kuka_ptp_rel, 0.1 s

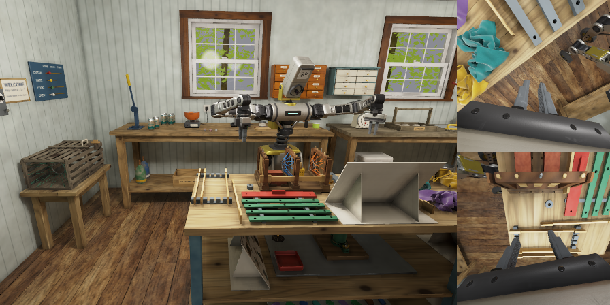R joints 122 84 -103 105 -82 107 -69, 359 -429 1091, 0 0 -100, 100 2 0, 56. L joints 122 83 -103 105 -82 107 -38, 360 431 1092, 0 0 -100, -87 -50 0, 19. Torso joints 436. Base. Camera 1643 -829 1403, -93 23 -28, 24 97 1

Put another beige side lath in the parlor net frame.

R: PTP_REL {A1 -0.20, A2 -0.58, A3 0.06, A4 -1.01, A5 -0.07, A6 -0.06, A7 1.51}
